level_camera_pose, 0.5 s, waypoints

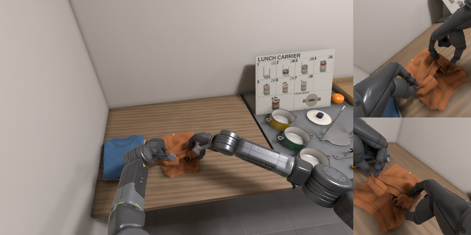R 51 723 531, -22 98 2, -38 -11 92, 42, tips 15 18 124, 24 75 125, 6 75 125, -10 40 66, -22 39 59. L -86 706 500, 16 98 14, -13 16 -98, 0, tips 15 -38 125, 23 -47 125, 8 -51 126, -10 -43 56, -22 -42 51. Base. Camera 764, -3 69 72, 100 4 0
R513681383478598502462489592042t500500500i500500500m500500500r500500500l500500500 L479676375516598514487516402000t500500500i500500500m500500500r500500500l500500500 B500500500

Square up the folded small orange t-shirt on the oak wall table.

R513680378478598502462489592042l500500498 L479675374516598514487516402000t502476490i497510496m497512494l501501500 B501500500
